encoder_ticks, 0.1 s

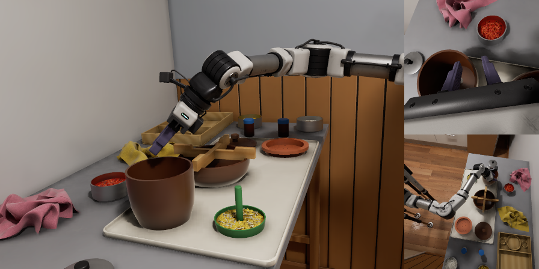R joints -6 97 -89 87 -118 64 56, 722 540 149, 50 49 -71, 70 -71 0, 40. Torso joints 565. Camera 92 984 375, 71 -66 -26, -69 -71 -8
1985,3156,1039,3036,701,2771,2686,40,565

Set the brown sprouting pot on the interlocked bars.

1983,3146,1030,3036,689,2763,2691,40,565
